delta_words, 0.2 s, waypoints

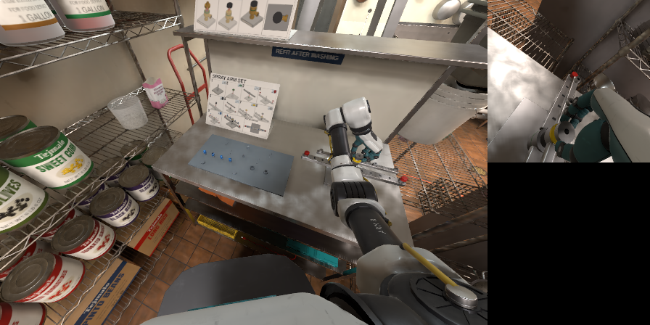R 481 496 464, 0 100 1, 91 0 -41, 24, tips 15 26 124, 24 66 126, 6 65 125, -10 43 56, -22 42 51. Base. Camera 1524, 0 76 65, 100 0 0

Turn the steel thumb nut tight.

R up 1 tipaway 0 close 15t501509498i499496499m500496499r500500500l500500500 B500500500
